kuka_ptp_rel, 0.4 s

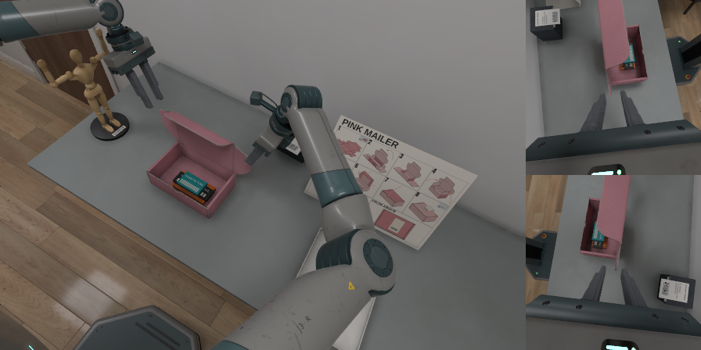R joints 69 25 -68 77 83 -84 -41, 700 -83 237, -3 34 -94, 100 -2 -4, 36. L joints 77 43 -82 73 100 -78 -64, 709 278 241, -3 -35 -94, -100 2 2, 35. Torso joints 826. Base. Camera 239 -290 918, 51 19 -84, 48 -87 10

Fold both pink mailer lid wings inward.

R: PTP_REL {A1 0.04, A2 -0.35, A3 0.05, A4 -0.93, A5 0.09, A6 -0.07, A7 -0.58}
L: PTP_REL {A1 -0.09, A2 -0.55, A3 0.12, A4 -1.21, A5 0.15, A6 -0.37, A7 -0.72}
